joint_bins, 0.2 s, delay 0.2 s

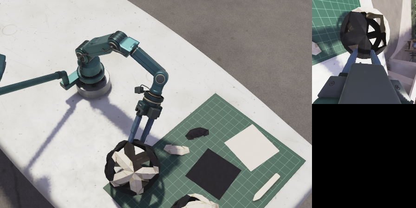R joints -8 43 72 -46 71 46, 398 -128 871, 13 -66 -74, -39 -72 58, 39. Camera 917 -587 2027, -40 43 -81, 73 68 0

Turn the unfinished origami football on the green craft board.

140 110 160 111 92 118 117
